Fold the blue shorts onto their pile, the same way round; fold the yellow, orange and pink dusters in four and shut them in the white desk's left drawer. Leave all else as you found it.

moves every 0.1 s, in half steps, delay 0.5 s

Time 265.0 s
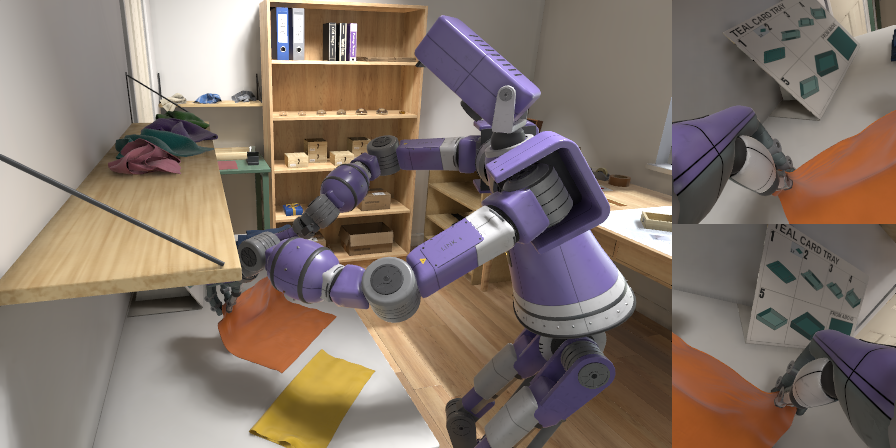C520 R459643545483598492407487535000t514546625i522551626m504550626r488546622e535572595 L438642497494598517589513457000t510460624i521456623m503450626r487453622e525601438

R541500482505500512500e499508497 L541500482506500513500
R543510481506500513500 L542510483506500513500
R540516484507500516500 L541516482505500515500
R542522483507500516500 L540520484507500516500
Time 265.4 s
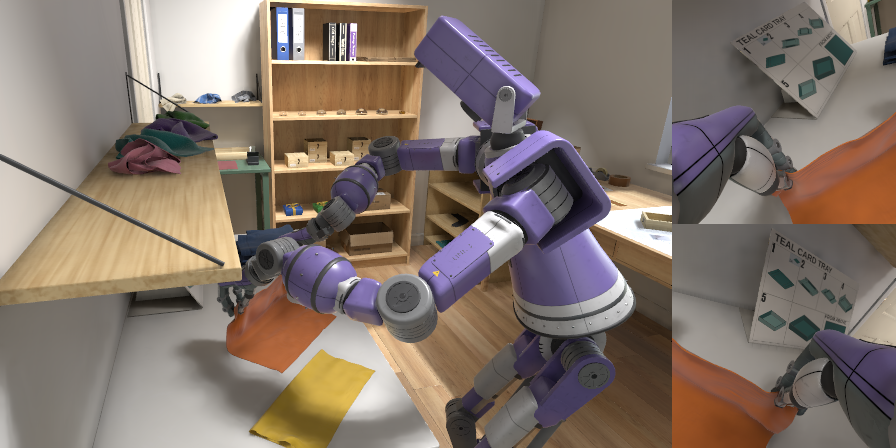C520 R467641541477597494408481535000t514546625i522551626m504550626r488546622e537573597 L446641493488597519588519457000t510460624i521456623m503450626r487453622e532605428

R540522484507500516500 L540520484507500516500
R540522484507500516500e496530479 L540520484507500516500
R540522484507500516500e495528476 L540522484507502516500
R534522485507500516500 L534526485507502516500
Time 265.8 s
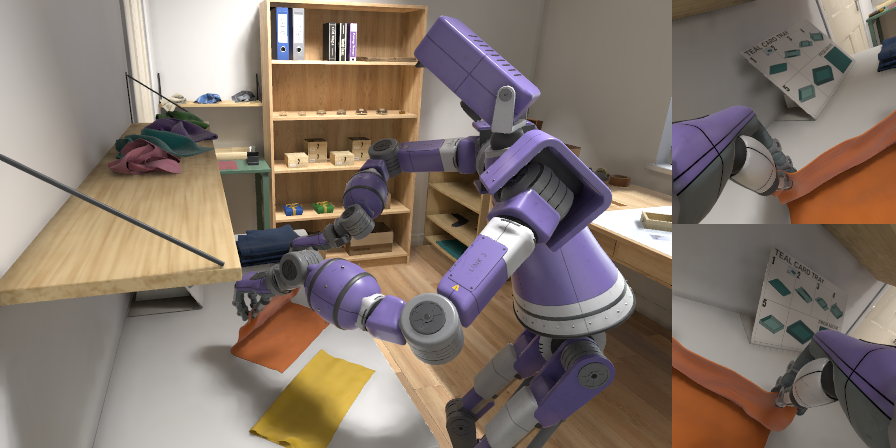C520 R475642538469595498411471534000t514546625i522551626m504550626r488546622e537575596 L454642490480595523586529458000t510460624i521456623m503451626r487453622e541609419

R525524489505500515500 L525524489505500515500
R521526491505500512500 L521526491505500512500
R520528493505500512500 L520528493505500512500
R519526490505500512500 L519526490505500512500
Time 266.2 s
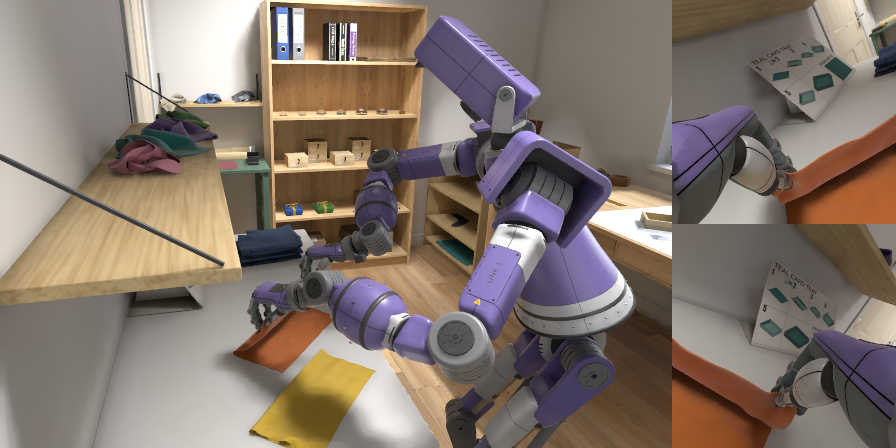C520 R483646535458591503414460532000t514546625i522551626m504550626r488546622e536582593 L462645486469591528582540460000t510460624i521456623m503451626r487453622e552614413

R519526490505500512500 L519528490506500510500
R513518494504500509500 L513518494505500507500
R505510499502500504500
hold
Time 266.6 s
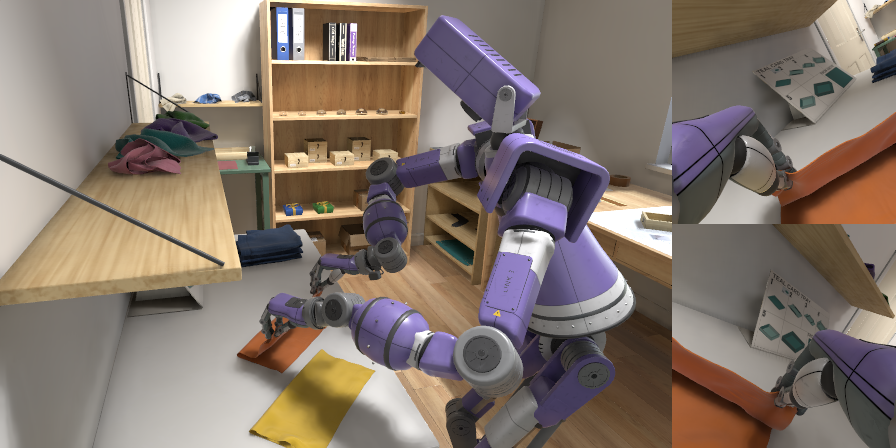C520 R489651532449585507419449530000t514545625i522551626m504550626r488546622e536590588 L468651484460586532577551462000t510460624i521456623m503451626r487453622e564619410

R500500500
L500500500
hold
R501500498
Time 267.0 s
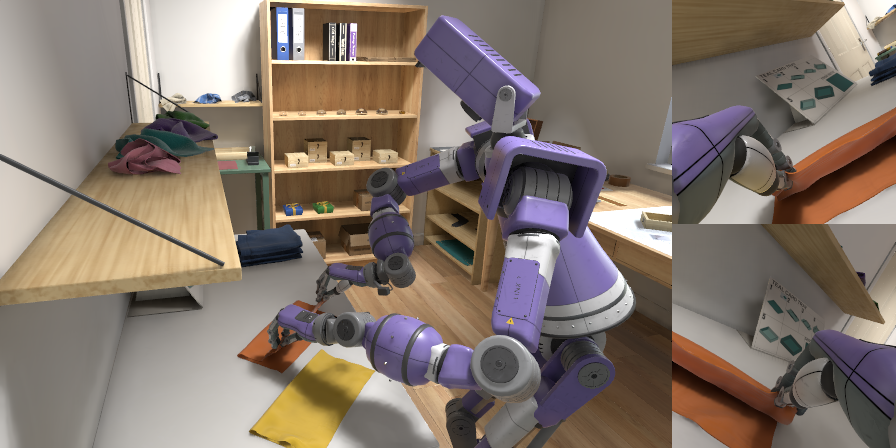C520 R492655530443581509423443529000t514545625i522551626m504550626r488546622e537595585 L471655482454582535574557463000t510460624i521456623m503451626r487453622e569622411

R503498495500504500500 L495500497500504500500
R504498489500506500500 L492498493500506500500
R504498486500508500500 L490498490499508502500
R504500486502508501500 L492500491500508500500
R504498486502508501500 L492498493500506500500
R504500489501506498500 L492500493500506500500
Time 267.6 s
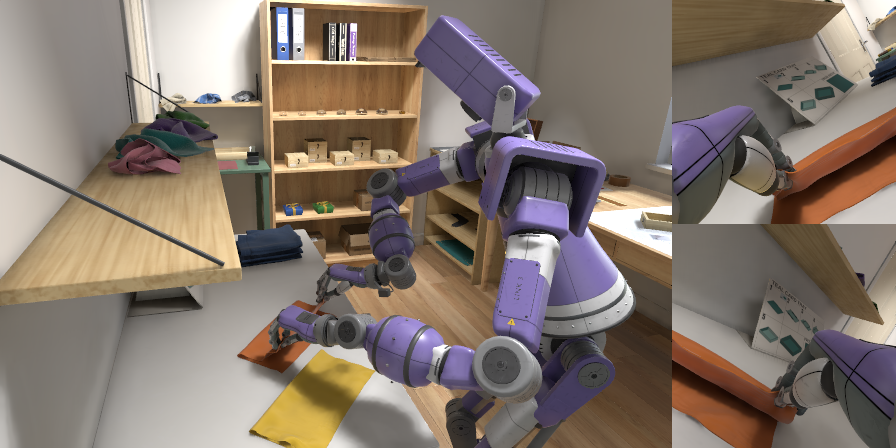C520 R492655530443581509423443529000t514545625i522551626m504550626r488546622e537595584 L471655483454582535574557463000t510460624i521456623m503451626r487453622e569621411

R503508495 L499508495
R501514498500502500500 L499514497
R503518499 L501518498
R503518499 L501516498
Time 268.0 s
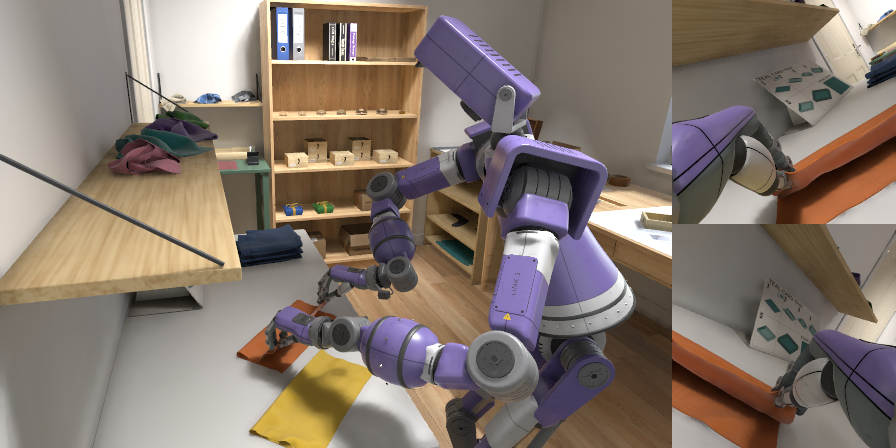C520 R493655528443581513425442533000t514545625i522551626m504550626r488546622e536598580 L469655481456582537571557459000t510460624i521457623m503451626r487453622e565616407

R502518501 L503518499
R500514500 L502516501
hold
L500502500
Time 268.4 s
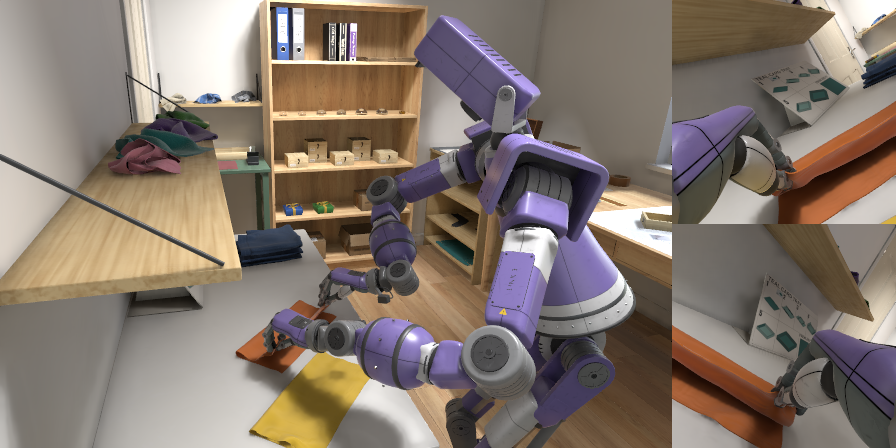C520 R493657526444582514426443535000t514545625i522551626m504550626r488546622e537600578 L469657480457582538570557458000t510460624i521457623m503451626r487453622e564615407

hold
hold
hold
Ri497478489
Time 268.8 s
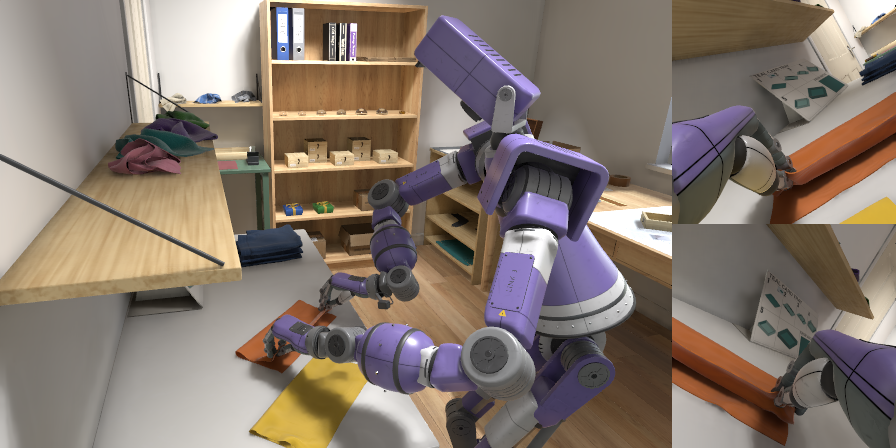C520 R494660526444581515426443535000t514545625i522551626m504550626r488546622e537601577 L469660480457582538570557458000t510460624i521457623m503451626r487453622e564616408

R500498500t504527487i497483493m501493496r499504500 L500498500t508471486i498509495m502508495r500497500
Rt502504497i499500499m500505499r499514502 L501496498t506492495i500493501m501495498r500490500
R500498500t501486500i499513500m500512500r500517501 Lt505510500i500484502m500484500r500485500
R500498500t500480500i498512499m500517500r500516500 L500498500t504515500i499478502m500486499r500484500
R500496500t502479499i498517498m500515499 L500498500t504518501i498479500m500486500
Rt500489500i499509500m500508500r500506499 Lt501510500i499488500m500494500r500493500
R500498500t500497500i500504500m500502500 L500498500t500502500i500496500
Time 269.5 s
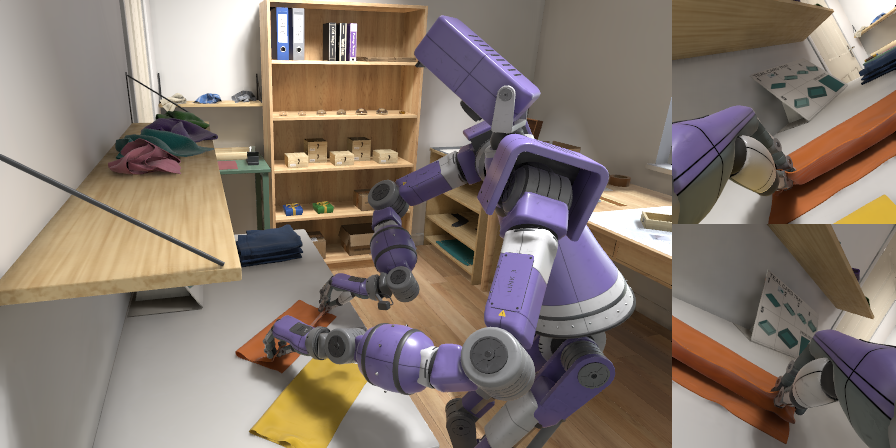C520 R494660526444582514426443535000t515545625i524551626m504551626r487551622e537601577 L469660480456582538570557458000t511459624i522456623m504449625r487450622e564616408

R500498500 L500496500i501501501
R500496500
Rt500501500
R500498500 L500498500
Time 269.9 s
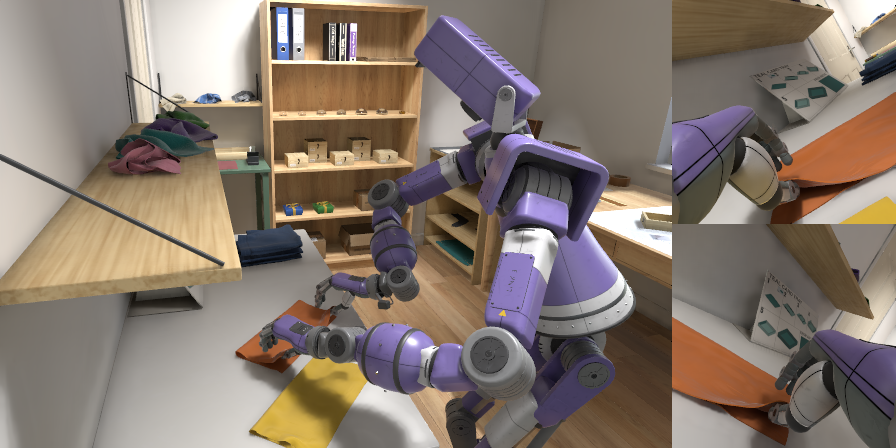C520 R494659526444581515426443535028t515525624i521568625m504568625r487567622e537601578 L469659480456582538570557458028t515475624i520431625m504432625r487434622e564616407

hold
hold
hold
R509498496 L509500496
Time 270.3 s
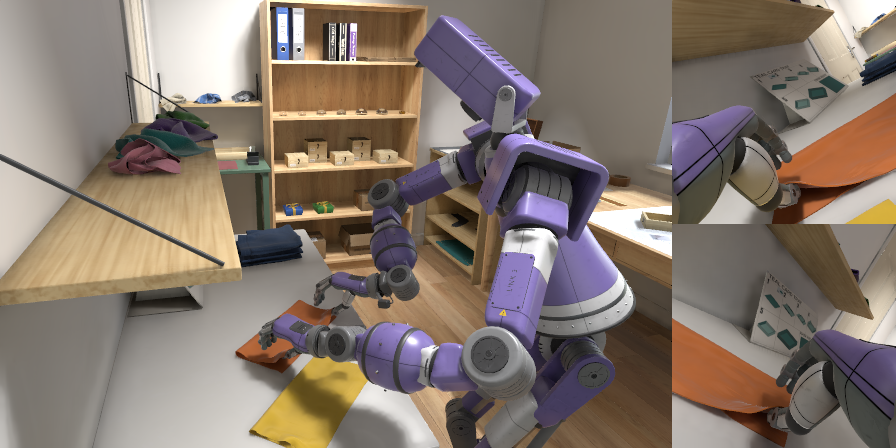C520 R494659526444581514426443535027t515525625i521567625m504568625r487568622e537601578 L469659480456582538570557458027t515474624i521432626m504432625r487432622e564616407

R518498492 L517498491
R522496490 L522496490
R522498490 L522496490
R522498490e499502490 L522498490
R523498488e497502489 L522498490501500498500
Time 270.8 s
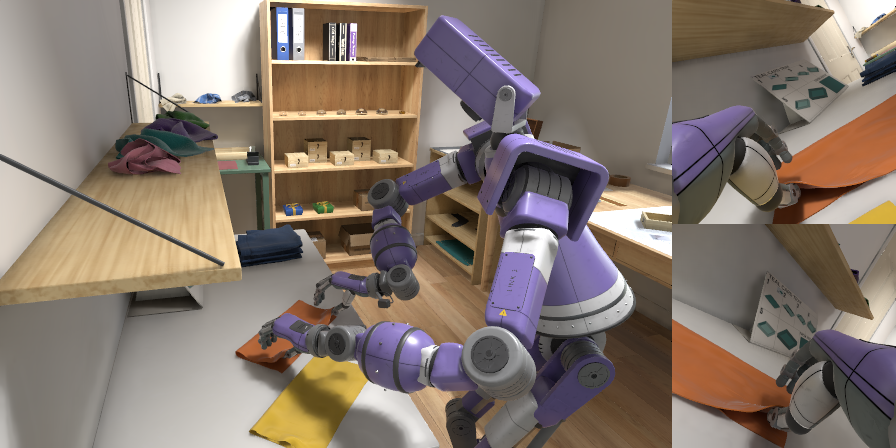C520 R494659526444581515426443535027t515526624i521567625m504568625r487568622e537601578 L469658480456582538570557458027t515474624i521432626m504432625r487432622e565616407

R522496490 L522496490
R522496490498500499500 L522494490499500497500
R518480492495498493500 L517480491497500494500
R515464495494498487500 L513466494494500487500
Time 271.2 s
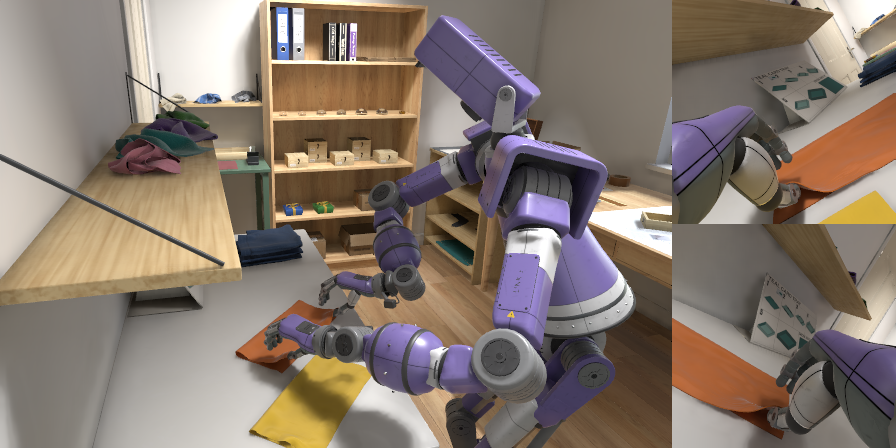C520 R498658524444581515426443535027t515526624i521567625m504568625r487568622e538602576 L474658478456582538570557458027t515474624i521432626m504432625r487432622e569615404

R514456496491500483500 L511458493491500483500
R514454496490502481500e492474518 L511454493490500481500
R509444501490500481500e490466525 L506444494490500481500
R500436504490500481500e492462530 L499436497489500480500
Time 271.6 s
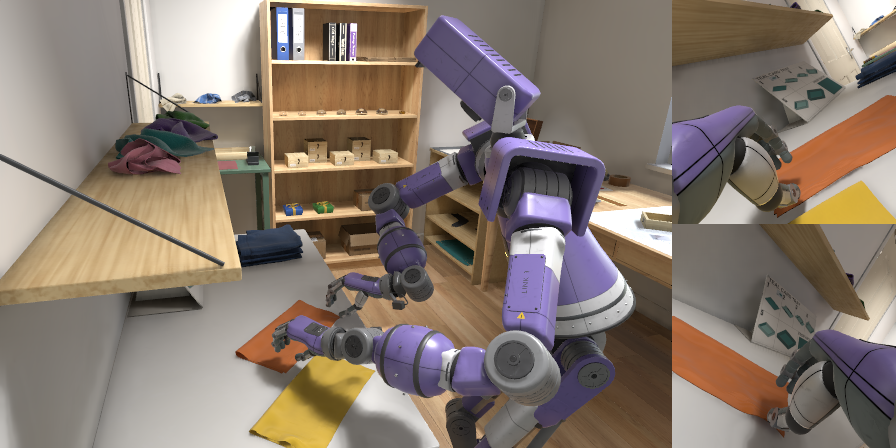C520 R503657522444582514425443535027t515526624i521567625m504568625r487568622e538603575 L478657475458582538571556458027t515474624i521432626m504432625r487432622e572613401

R499432506490500478500e494462534 L494430499488500477500
R499432506490500478500e496462530 L494430499490500478500
R499430506490500478500e497462529 L495428497490500478500
R497434505489500480500e498464524 L497434498489502480500
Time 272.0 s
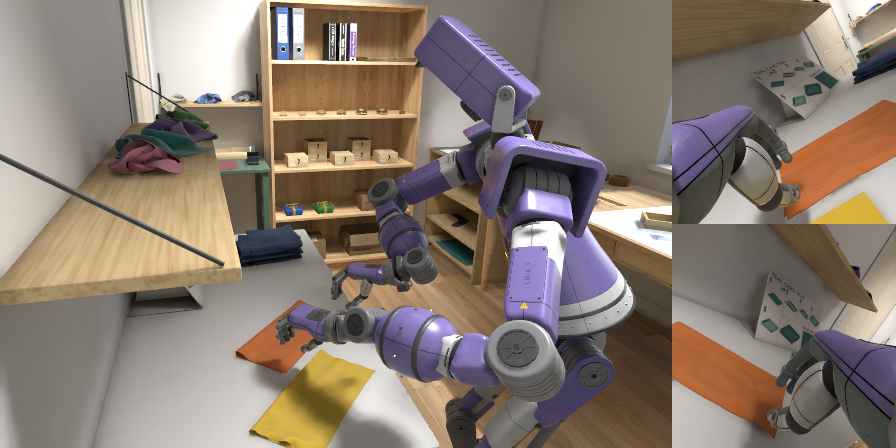C520 R506649521453588509420454538026t515526624i521567625m504568625r487568622e537599579 L480650474466588533577546455027t515474624i521432626m504432625r487432622e569606397

R499458502 L498458499492502486500
R499482502496500495500
L500498500
R500500500500500500500
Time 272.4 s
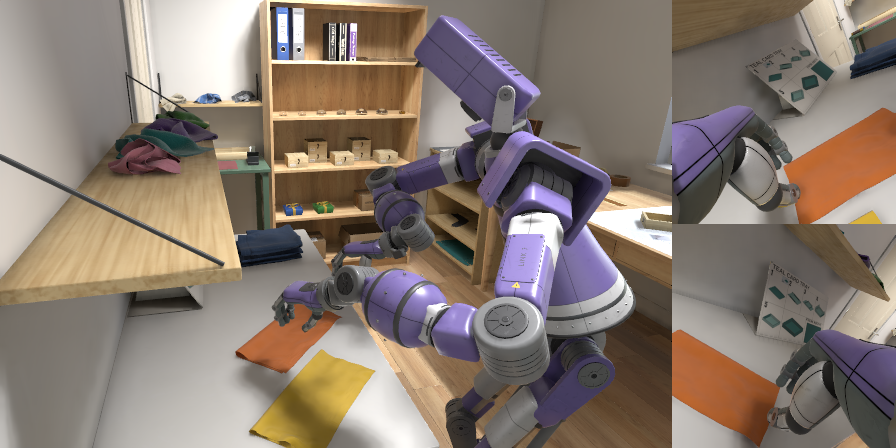C520 R506636522467594502414469540026t515526624i521567625m504568625r487568622e536592585 L480636473480594526583531453027t515474624i521432626m504432625r487432622e561595394

R499496502t500497500i500503500m500503500r500503500 L499494502t500503500i500497499m500497500r500497500
R490472513503496499500t500494500i500506500m500506500r500506500 L501470503499496502500t500506500i500494499m500494500r500494500
R483446525504492500500r500505500 L502442504498494503500i500495500m500495500
R481430533504490500500m500503500 L501428505496492502500
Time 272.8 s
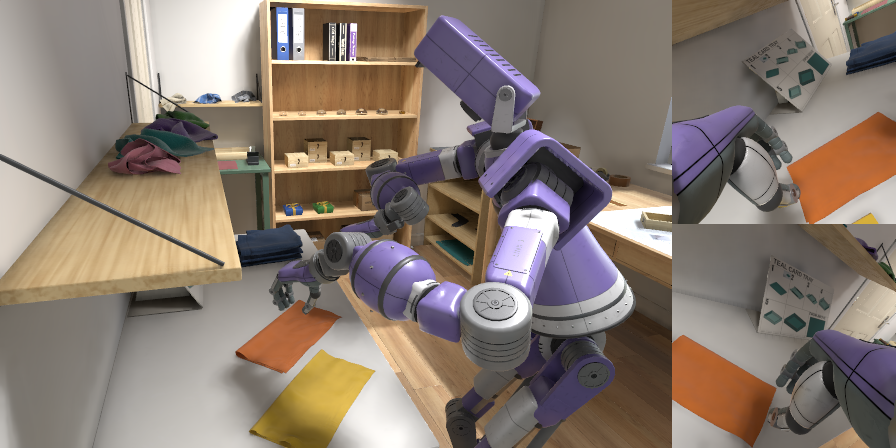C520 R506627522476597497411479542026t515526624i521567625m504568625r487568622e535587588 L480627473490597521585520451027t515474624i521432626m504432625r487432622e555591394

R483430534504490498500e511446541 L501426505496492502500
R480430535504490498500e514444540 L501426505496490502500
R478428534505490499500e516446540 L501424505496490502500
R481430533504490500500e519454534 L503426506495492501500
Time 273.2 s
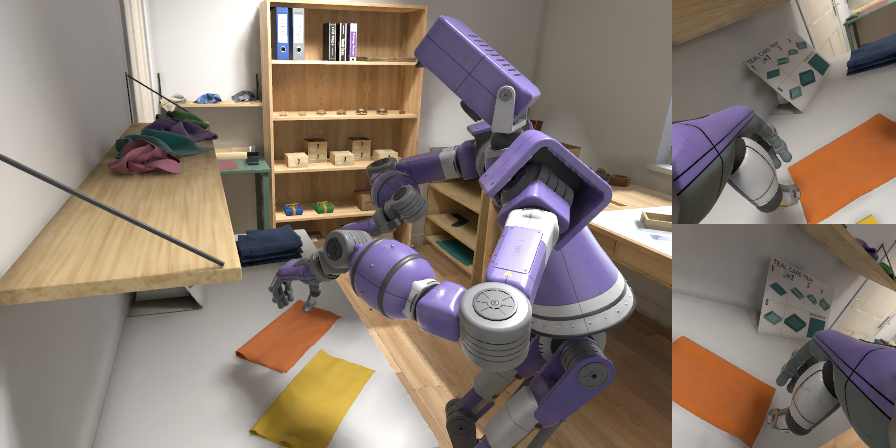C520 R505623524476597497411479540034t515522625i521571625m504572625r487572622e536583591 L480623473489597521585520452034t515477624i521429625m504428625r487428622e554590394

R481430533504490500500e521456535 L503426506495492501500
R480430535505490499500e522458534 L503426506497492501500
R481430533504490498500e524460530 L501426505496492502500
R481428533503490499500e527460529 L501426505496492502500
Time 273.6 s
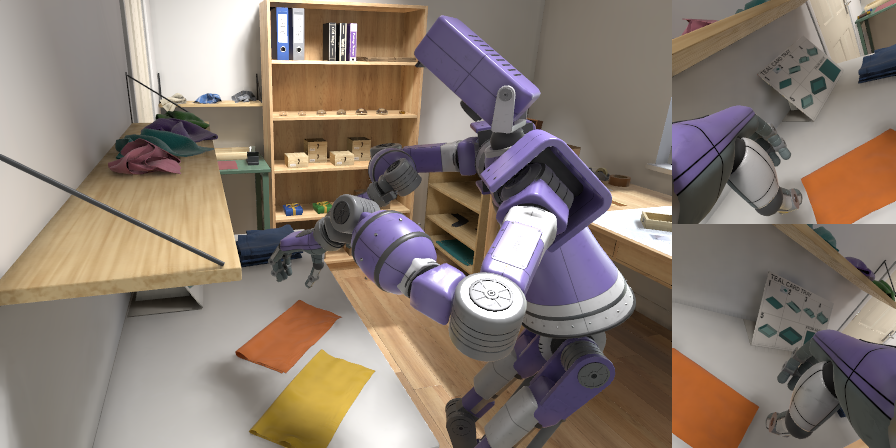C520 R501609531477597499408479533038t515520624i521573625m504573625r487574622e538572600 L481608474485597517588521457038t515480624i521427625m504427625r487426622e550587396

R480428535504490500500 L501424505496492502500
R480430535505490499500 L501428505496492502500
R479430532505490499500 L501426505496492502500
R480428535504490500500 L501424505495492501500
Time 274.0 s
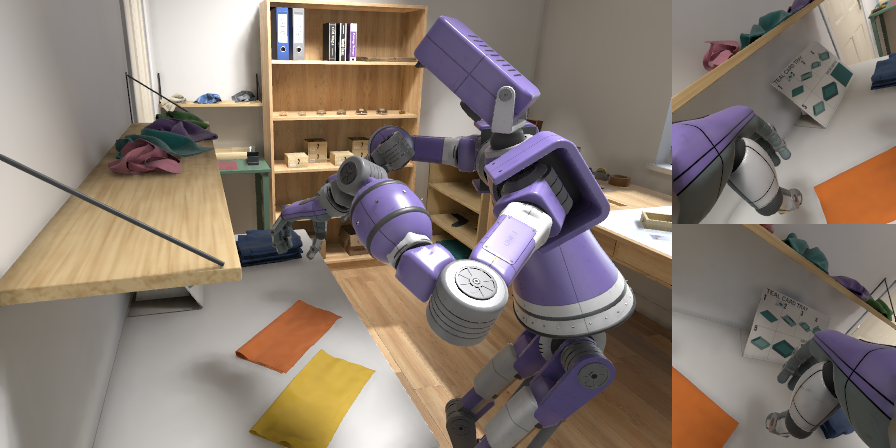C520 R498596537478598500406479526038t515520624i521573625m504573625r487574622e542566605 L481595475484598514590520461038t515480624i521427625m504427625r487426622e544584398

R481428533503490499500 L499426506496492502500
R480426527502490501500 L492428509
R479426520502490501500e508468502 L483428509e471454530
R478424515501490503500e507464500 L480426511501498503500
